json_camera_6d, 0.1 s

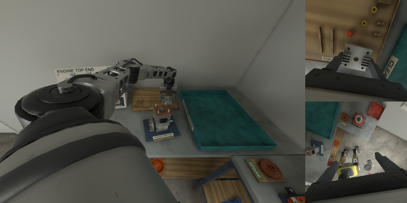R 370 50 -43, 0 74 67, 60 53 -59, 110. L 105 -18 752, 0 74 67, 100 2 -2, 74. Base. Head 53 42. Camera 549, 0 -74 -67
{"right": {"position": [0.370, 0.050, -0.043], "rotation": [0.798, -0.404, 0.447, 0.603, 0.535, -0.592], "gripper": 0.110}, "left": {"position": [0.105, -0.018, 0.752], "rotation": [0.028, -0.669, 0.743, 1.000, 0.022, -0.019], "gripper": 0.074}, "base": [0.000, 0.000, 0.000], "head": [0.924, 0.734]}

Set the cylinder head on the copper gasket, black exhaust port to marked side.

{"right": {"position": [0.370, 0.051, -0.043], "rotation": [0.798, -0.405, 0.447, 0.603, 0.535, -0.592], "gripper": 0.110}, "left": {"position": [0.105, -0.054, 0.712], "rotation": [0.219, -0.653, 0.725, 0.976, 0.149, -0.160], "gripper": 0.064}, "base": [0.000, 0.000, 0.000], "head": [0.923, 0.734]}
